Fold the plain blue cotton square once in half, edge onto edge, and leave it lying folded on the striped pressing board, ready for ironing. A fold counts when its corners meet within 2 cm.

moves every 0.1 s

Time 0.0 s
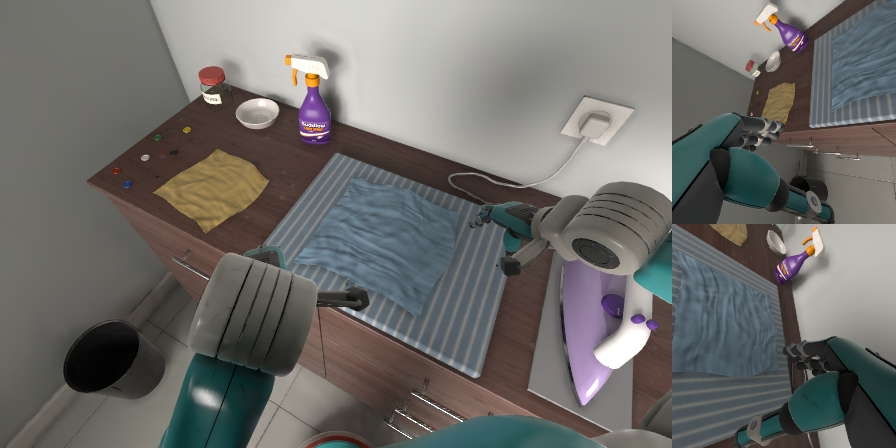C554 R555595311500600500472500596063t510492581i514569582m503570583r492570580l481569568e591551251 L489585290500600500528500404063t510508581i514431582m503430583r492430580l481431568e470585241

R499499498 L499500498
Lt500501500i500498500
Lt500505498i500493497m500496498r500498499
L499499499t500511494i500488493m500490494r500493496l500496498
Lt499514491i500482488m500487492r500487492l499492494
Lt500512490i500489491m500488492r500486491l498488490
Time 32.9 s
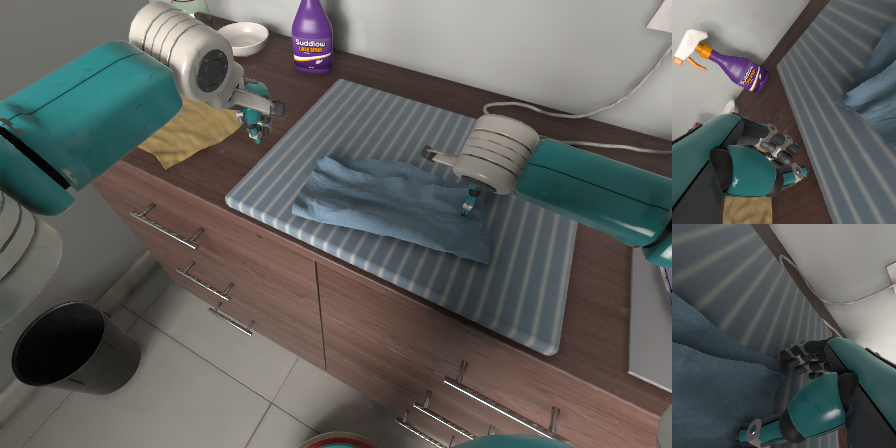C554 R555592330503600503569495573060t510494581i514564583m502564583r492564580l482564570e579552277 L479573340500600500477500403006t509477583i514461583m503461583r491461581l482460572e451539274

R499496498500500500500t504502501
R500487498499500501500t504503501e500493503
R500480499498500502500t501503501e501490504
R500477498498500502500t498502500
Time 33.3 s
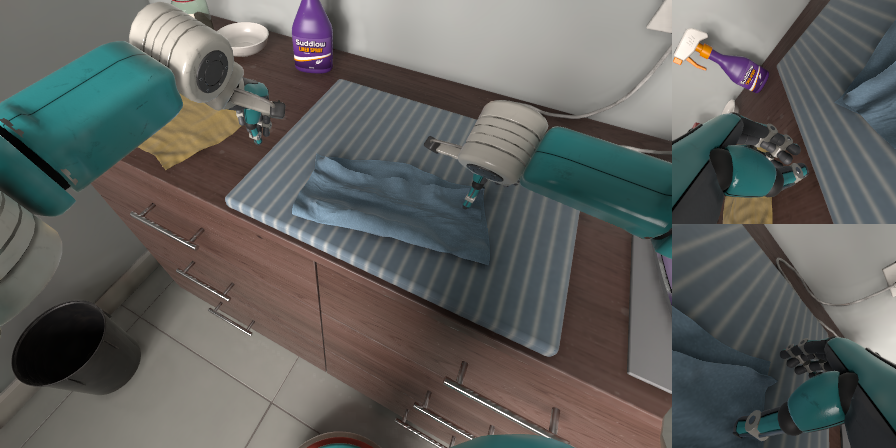C554 R555589330502600502569497573058t513497582i514564583m502564583r492564580l482564570e580550277 L479573340500600500477500403006t509477583i514461583m503461583r491461581l482460572e451539274

R500481498t497501500
R499490498499500500500
hold
hold
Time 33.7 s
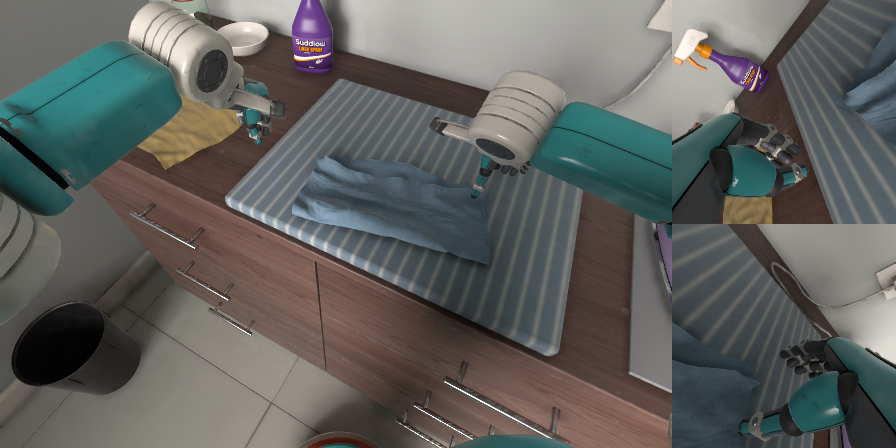C554 R555583329501600500569500573056t510498583i514564583m502564583r492564580l482564570e580548278 L479573340500600500478500403006t509477583i514461583m503461583r491461581l482460572e451539274

R499499497501496500500t500504500i500494500m500494500r500495500l500495502 L503500498502500500500
R498499494501491500500t500510500i500488500m500488500r500488500l500489502 L506501499504501499500
R498500493501488499500i500488500m500488500l500489502 L509502499505501499500
R497501493502487499500t499509499i500489500m500488500r500488500l500487500 L511502500505500499500
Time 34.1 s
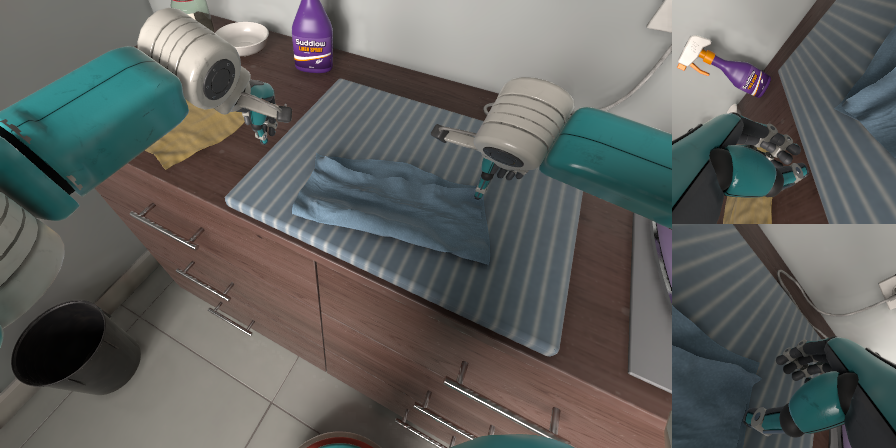C554 R554583328501600501561499579038t510506583i514554583m502554583r492554580l482554572e582547276 L482574340501600504477504403006t509477583i514461583m503461583r491461581l482460572e451540274

R497502493502486499500t500509500i500488500m500488500r500488500l500489500 L513503501506500499500
R498502494501485499500t500510500i500488500m500488500r500488500l500489500 L515505501506500498500e509502502
R498502494501485500500t500511500i500494500m500494500r500494500l500495500 L516506501506500498500
R498503494501486500500t500504499i500497499m500498499r500496500l500497500 L516507502506500498500
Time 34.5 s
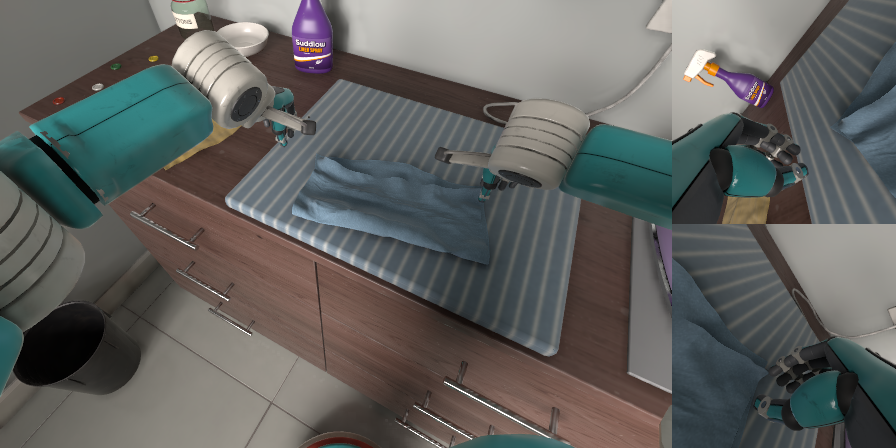C554 R553584327502600503545497589016t510515583i514541583m502541583r491542581l481543572e585544272 L487576342503599511477511403006t509477583i514461583m503461583r491461581l482460572e454541275

R498503494502487499500t500508498i499494499m500496499 L516509502506500499500
R499504496502489499500t500502500i500499500m500499500 L516511502506500499500
R500506499501493500500t500506498i500497499m500498499 L514513501505500499500
R500508501t500501500i500501500m500501500 L512515501505500499500
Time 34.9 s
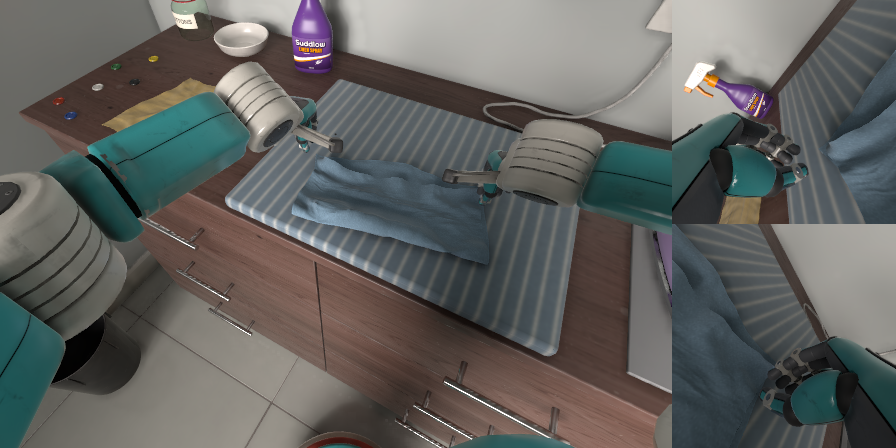C554 R553587326502600506528494596006t510522582i514538582m502539582r491540581l481541572e587543270 L495581344505598520477520405006t509477583i514461583m503461583r491461581l482460572e459545275

R501508504500500500500t500502500i500499500m500499500 L509516500
R502508507t501506498i500496499m501498500 L507516499
R502507508t501508497 L504514499
R501506507t500498501i500502500m500501500 L502512498
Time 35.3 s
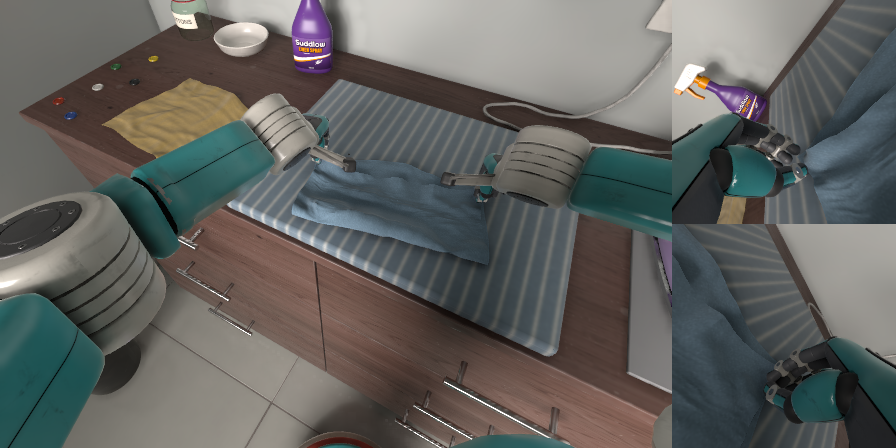C554 R554590328502600505528494596000t511528580i514535582m503537582r491540581l481541572e586545271 L498587345505597523477523405006t509477583i514461583m503461583r491461581l482460572e464548275

R501505505i500504501 L500511497
R501504504 L499509497
R502502504 L500506497
R502500504 L499503497
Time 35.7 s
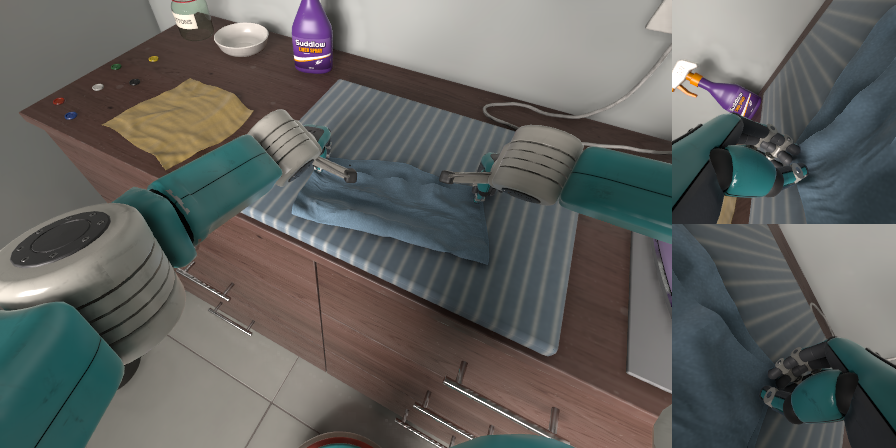C554 R555592331502600505528494596006t510522582i514539583m503539582r491540581l481541572e585546272 L499592346505597523477523405006t509477583i514461583m503461583r491461581l482460572e467550274

R503501504 L498501498
R502501504t499501500 L496501498t501501500
R501502502 L495501499
L494501499
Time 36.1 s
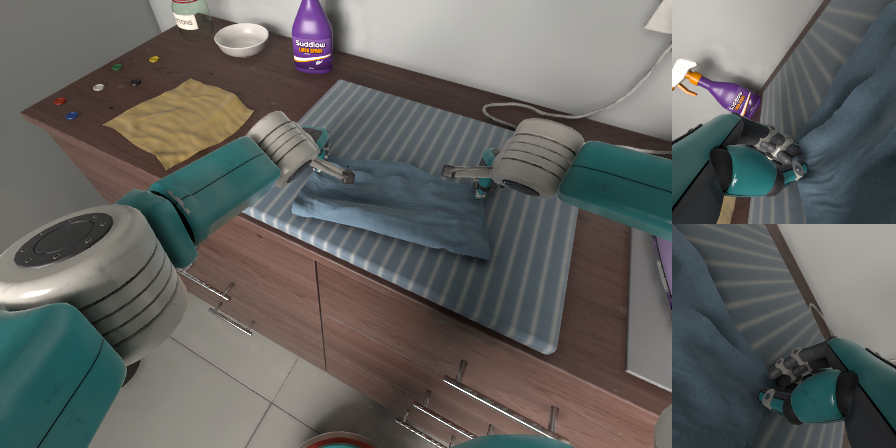C554 R556592333501600505528494596008t510520583i514539583m502539582r491540581l481541572e584547273 L498592346505597523477523405005t512476582i514461583m503461583r491461581l482460572e467550275

Rt499503499 L495500499t498502500
R501503499t499504499 L495500500
Lt497503500
Rt499505499 Lt497504500
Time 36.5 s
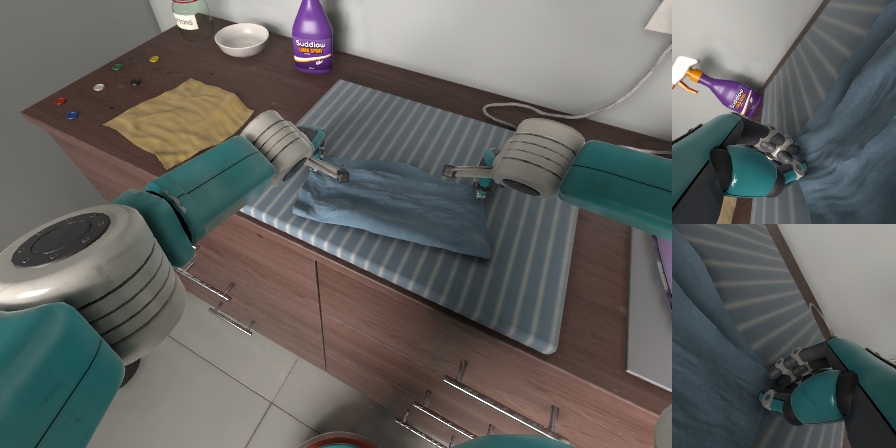C554 R556592333501600505528495596008t510520582i514539583m502539582r491540581l481541572e584547273 L496592347505597523477523405004t512475582i514461583m503461583r491461581l482460572e467550275

Rt499506499 Lt496504501
hold
hold
R500496499t498507499 L499494498t496504501
R500487499t498500499i500506500m500506500r500506500l500506500 L499488498t496511500i500494500m500494500r500494500l500495500
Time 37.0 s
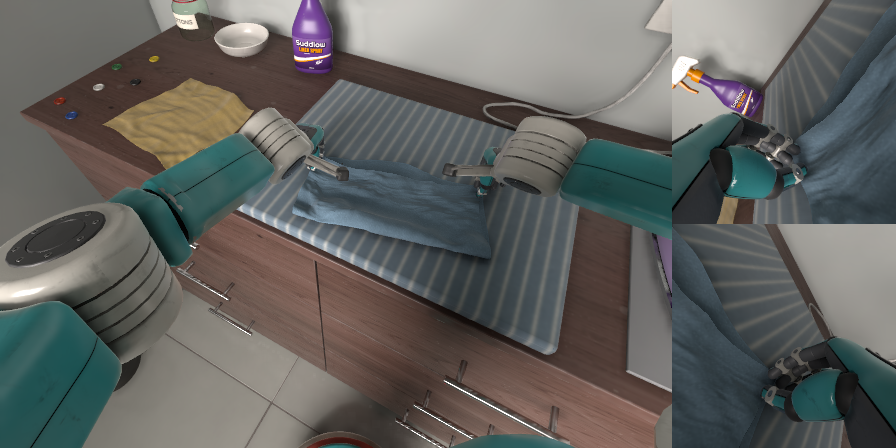C554 R556591333501600505528495596004t509525582i514539583m502539582r491540581l481541572e584547273 L496591346505597522477523405008t508478582i514461583m503461583r491461581l482460572e466550275

R501477496t499483500i500518500m500518500r500517500l499515500 L498480497t499521499i500482500m500485500r500483500l499486501
R502469490t501468500i500528500m500529500r500527500l500523497 L495474495499500500500t502527499i500472500m500473500r500473500l499476497
R505468482499502500500t501472499i500522500m500524500r500523500l500521495 L491471493497500500500t502522499i500476499m500477500r500477500l498479496
R509471476499503500500i500512499r500514499 L487472492494500501500m500484499r500486499l501489496
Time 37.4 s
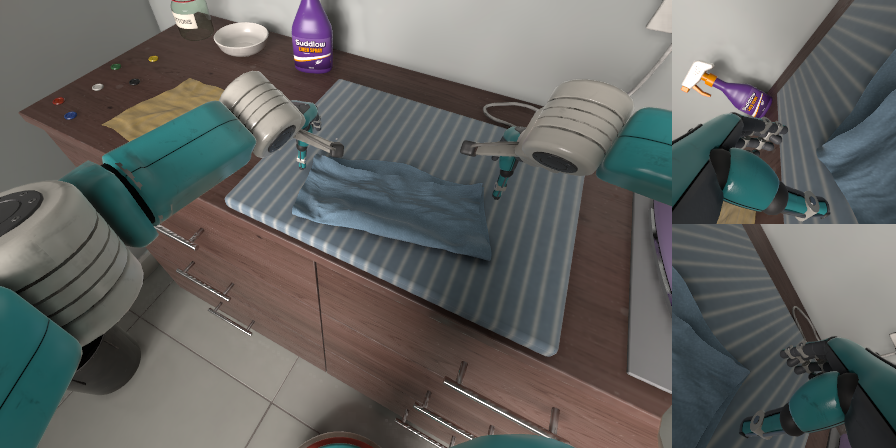C554 R558579328502600504530495595061t509496582i514567583m502567583r491567581l481565569e587541270 L494581345505598519477520405062t509506582i514433583m502434583r491434581l480435570e460546275

R512477472498504500500i500505499 L481475491492500502500t501504499r500494499l501494497
R513483469498504501500 L477480490492500502500e485484500
R513488468498504501500 L475485489492500502500
R512492468498503501500 L475489490492500502500
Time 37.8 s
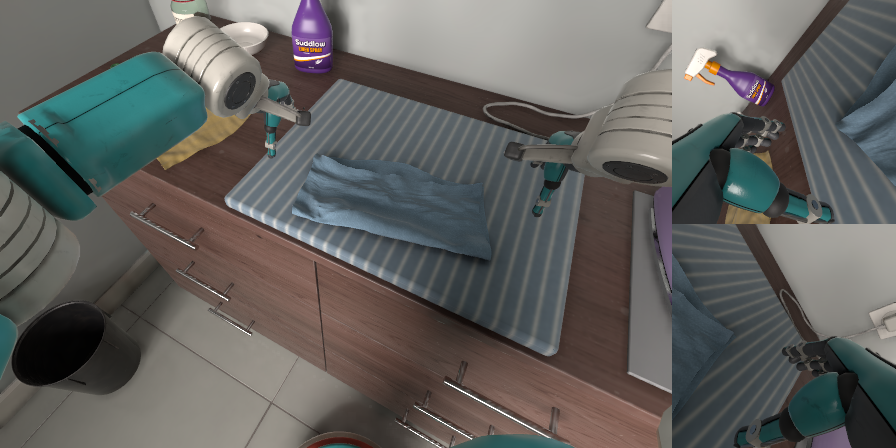C554 R562573318501600502535498594063t510493581i514568582m502569583r491570581l481568568e592528260 L486574342502600509477509403063t510507581i514431582m502430582r491430580l481432568e453540275

R510494474498503500500 L480494492492500501500
R508497480499503500500 L485496493493500501500
R504498489 L492498495
hold
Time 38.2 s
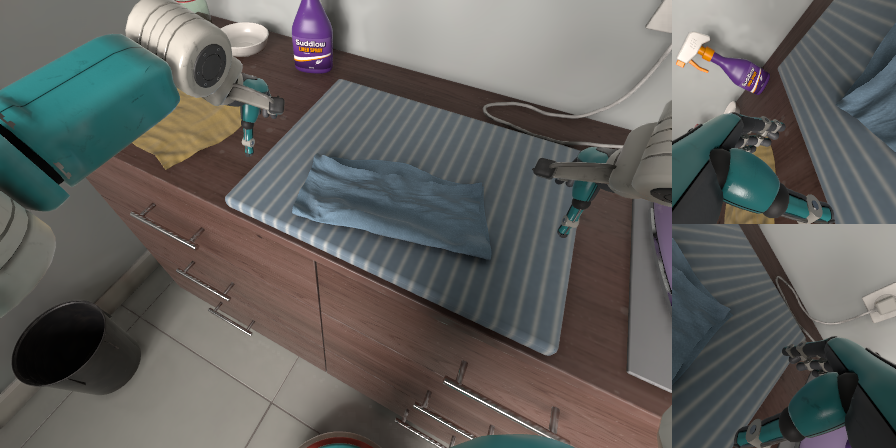C554 R566572310500600501538499592063t510492581i514569582m502569583r491570581l481568568e592521253 L480572340500600500477500403063t510507581i514431582m502430582r491430580l481432568e450538274

L499500498
hold
hold
R494501503500501500500t500515501i500489500m500488500r500489500l501493504
R488503509500502500500t500516501
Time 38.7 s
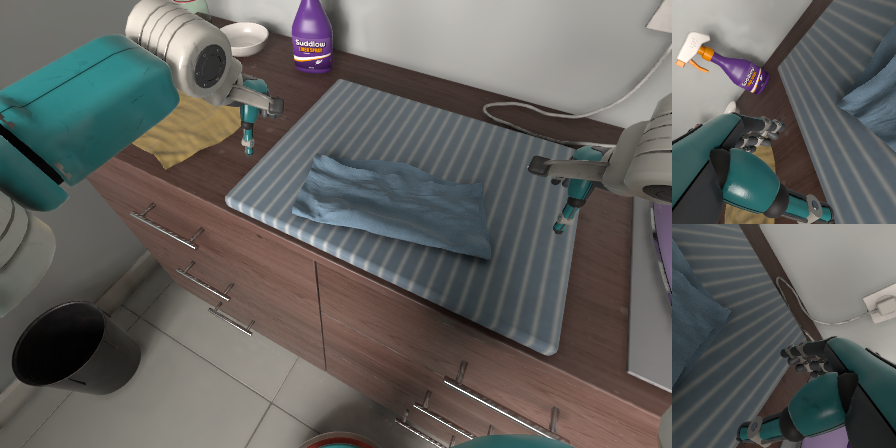C554 R565572310500600501539499592061t510495582i514566583m502567583r491567581l481567569e592522254 L479572340500600500477500403063t510507581i514431582m502430582r491430580l481432568e450538274

R482506515501503500500i500489500m500488500r500490499
R478508519501503499500t500511500i500489500m500488500r500489500l500493502
R476511521501503499500t500507500i500489500m500489500r500488500l500486501
R477514522t500507500i500495500m500495500r500495500
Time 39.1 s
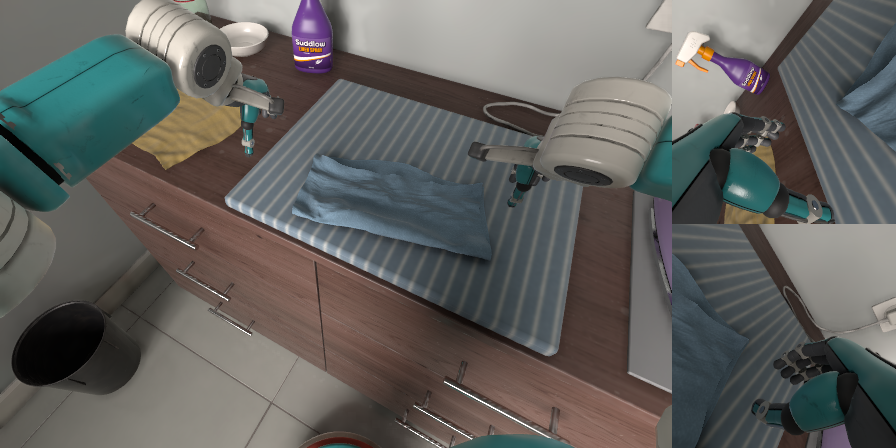C554 R556576320501600501543498590026t510513582i514549583m502549583r491550581l482552573e590536266 L479572340500600500477500403063t510507581i514431582m502430582r491430580l481432568e450538274

R481519520501502500500t500502500i500499500r500495500l500494500
R486522518501502500500t501508498i500496499m500498499l500498500e483524520
R493521513t501500500i500498500m500499500
R498517509t501508498i500494499m500497499
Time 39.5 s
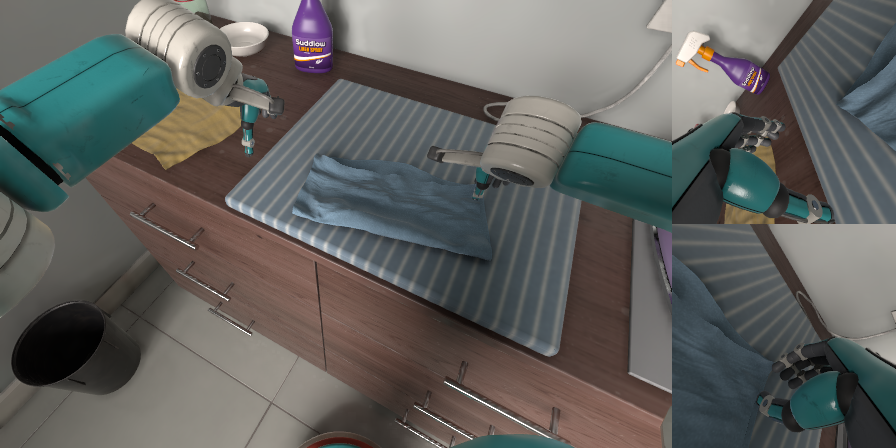C554 R551585327501600502544498590020t510517582i514546583m502548582r491547581l482548572e584546274 L480572340500600500477500403063t510507581i514431582m502430582r491430580l481432568e450538274

R501514506501500499500t500498500i500501500m500501500
R502511505i500501500m500499500
R503509505t499496501
R504508506
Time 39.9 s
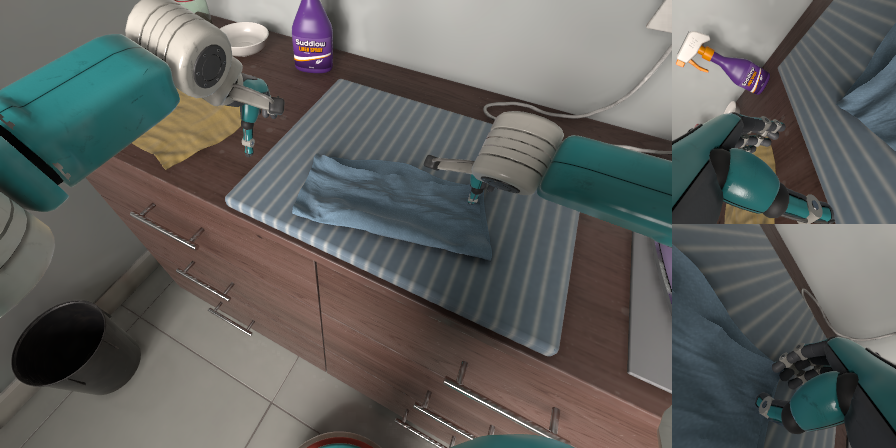C554 R552590330502600503544497590020t510516582i514546583m502547582r491547581l482548572e582548275 L480572340500600500477500403063t510507581i514431582m502430582r491430580l481432568e450538274

R503507506
R502506504
R501503501
Ri500499500r500497500l500497500
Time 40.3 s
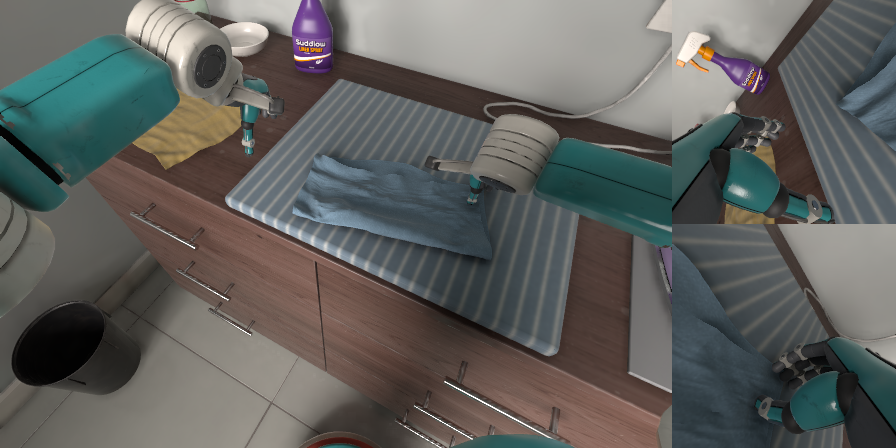C554 R553592332502600503544497590021t510515582i514546583m502546582r491547581l482548572e582549275 L480572340500600500477500403063t510507581i514431582m502430582r491430580l481432568e451538274

R501500500t501510498i500496499m500498500r500495500l500495500
R502500501t502518495i499491498m500496499
R503500501t502524491i499489497m500494498
Ri500491497m500495498r500497500l500498500
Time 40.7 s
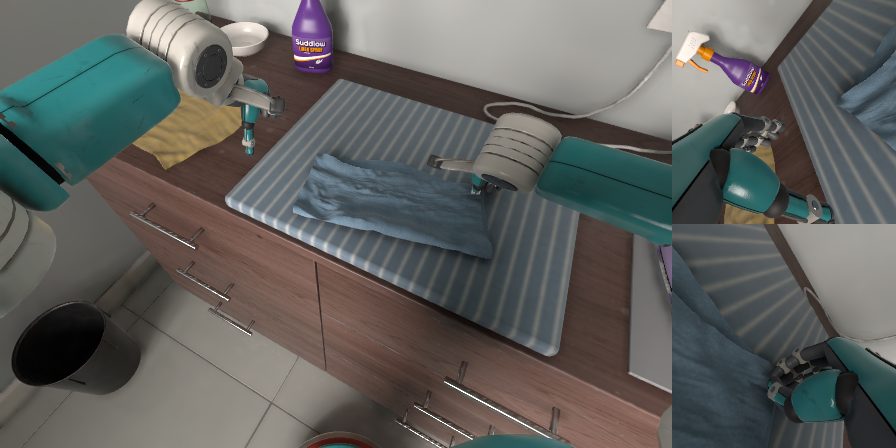C554 R554592332502600503544497590000t511531578i513538581m502542581r491542581l482543572e581549275 L480572340500600500477500403063t510507581i514431582m502430582r491430580l481432568e451538274

R501499499t501509496i500494498m500495499r500496500l500497500
Rt501505498i500494498l500496500
Rt501503500i500495499r500497500
Rt499485506i500504502m500504503r500504500l500503500
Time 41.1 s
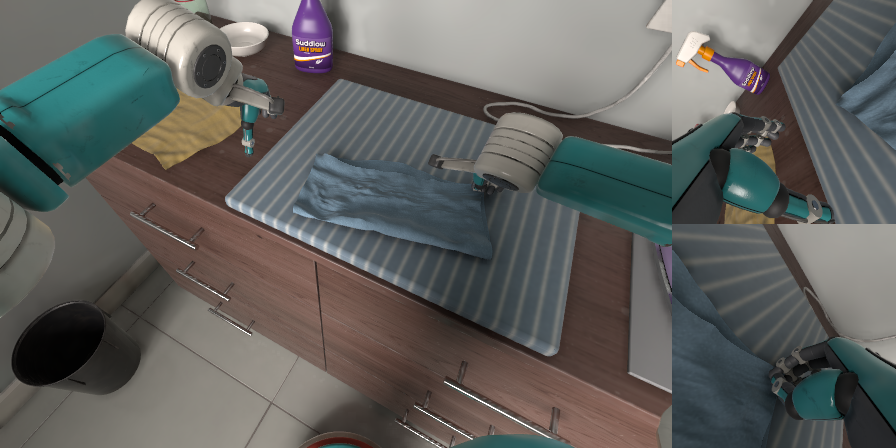C554 R554592333502600503544497590000t511534577i514538581m502538581r491538581l482539572e582549275 L480572340500600500477500403063t510507581i514431582m502430582r491430580l481432568e450538274

Rm500504502
hold
Ri500504501
Rt500495501
hold
R499499498t499494500i500503500
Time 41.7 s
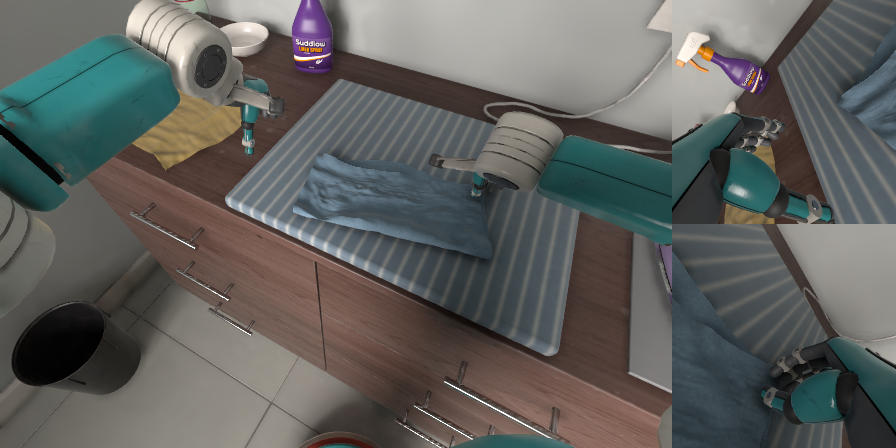C554 R554592333502600503544497590009t510523582i514541583m502541582r491543581l481543572e582549275 L480572340500600500477500403063t510507581i514431582m502430582r491430580l481432568e451538274

R499493498
R500486498t499491500i500506500m500504500r500503500l500503500
R501477496t500484500i500514500m500514500r501511500l499514500
R503471492t501476500i500523500m500526500r501521501l500523496
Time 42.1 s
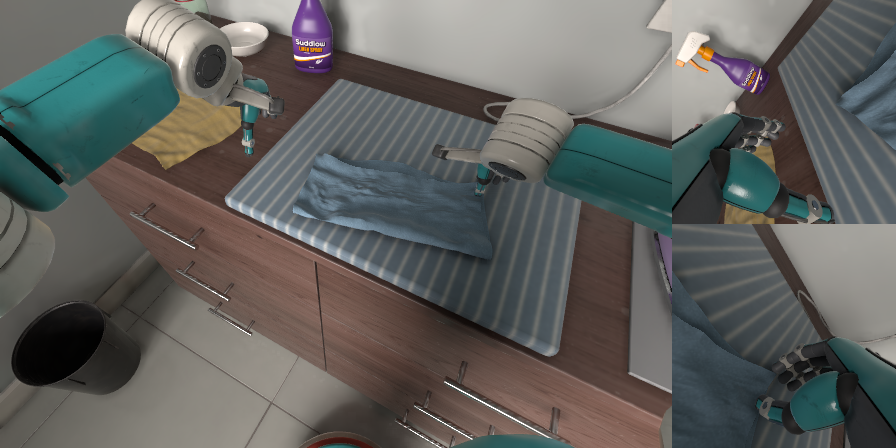C554 R555588332502600503544497590020t509516582i514546583m502544582r491544581l481545573e583547275 L480572340500600500477500403063t510507581i514431582m502430582r491430580l481432568e450538274

R506470485500499500500t501479499m500523500l500520495
R509472478500498500500i500511499r500514499
R513478471499498501500i500504499r500509498l501505498
R515483468499498501500m500502500
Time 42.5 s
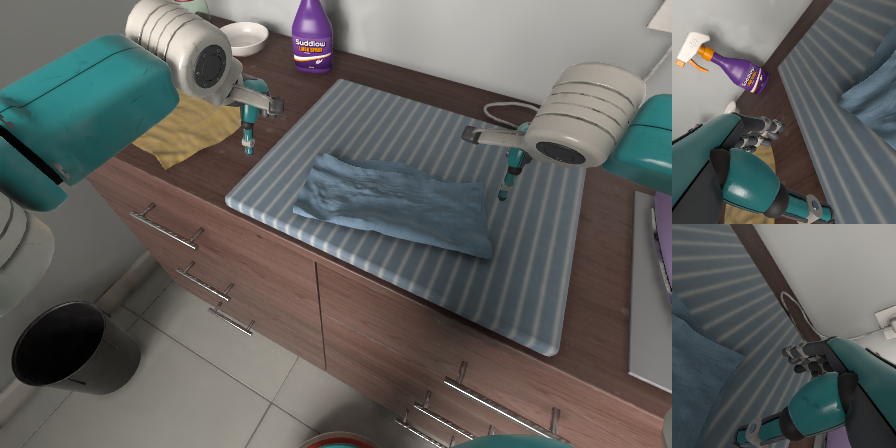C554 R558576324501600502543497590063t510493581i514568583m502569583r492567581l481568568e588538268 L480572340500600500477500403063t510507581i514431582m502430582r491430580l481432568e450538274

R515487468499497501500
R514491469499497501500
R512494473499498500500
R509496479499498500500
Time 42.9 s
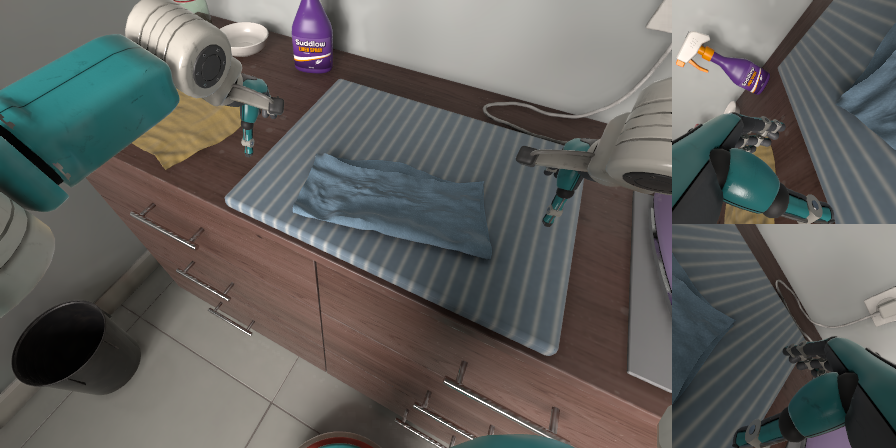C554 R564572312500600501539499592063t510492581i514569582m502570583r492570580l482568568e592524256 L479572340500600500477500403063t510507581i514431582m502430582r491430580l481432568e450538274

R505498487
hold
hold
hold
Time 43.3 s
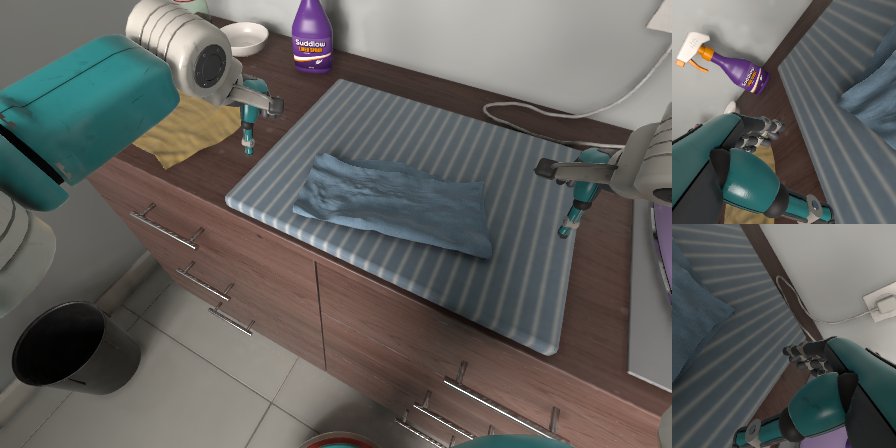C554 R566572309500600500538500592063t510492581i514569582m502570583r492570580l482568568e592520253 L479572340500600500477500403063t510507581i514431582m502430582r491430580l481432568e450538274

hold
hold
hold
hold
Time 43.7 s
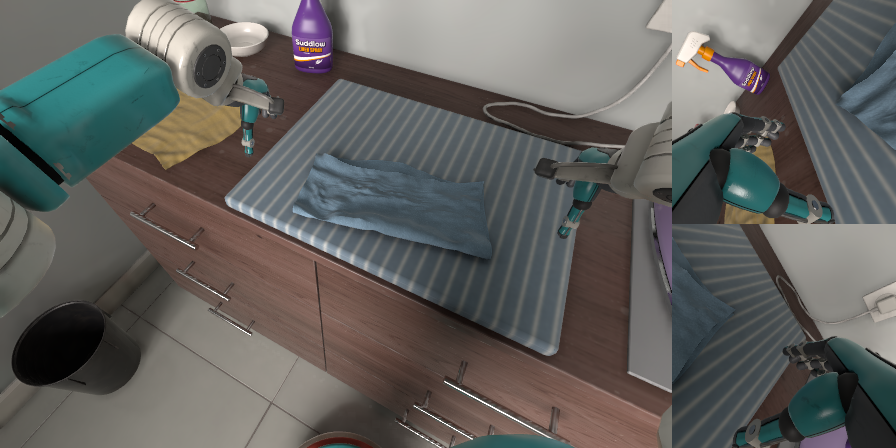C554 R566572309500600500538500592063t510492581i514569582m502570583r492570580l482568568e592520253 L479572340500600500477500403063t510507581i514431582m502430582r491430580l481432568e450538274

hold
hold
hold
hold
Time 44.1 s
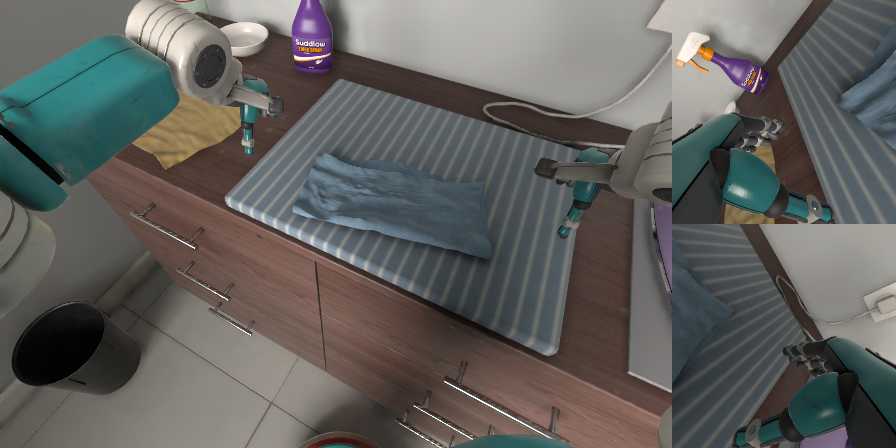C554 R566572309500600500538500592063t510492581i514569582m502570583r492570580l482568568e592520253 L479572340500600500477500403063t510507581i514431582m502430582r491430580l481432568e450538274

done
